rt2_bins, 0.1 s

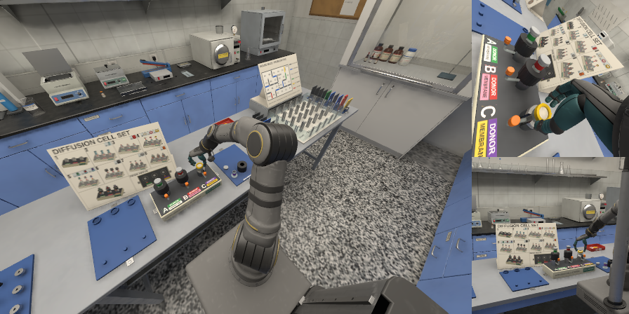R 497 -51 124, 0 0 -100, 75 66 0, 38, tips 13 12 105, 18 62 106, 4 62 105. Base. Camera 3 109 697, 54 -42 -73, -61 -79 0

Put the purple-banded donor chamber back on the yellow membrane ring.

0 123 121 133 128 129 117 90 128 129 128 128 128 128 128 128 128 128 128 128
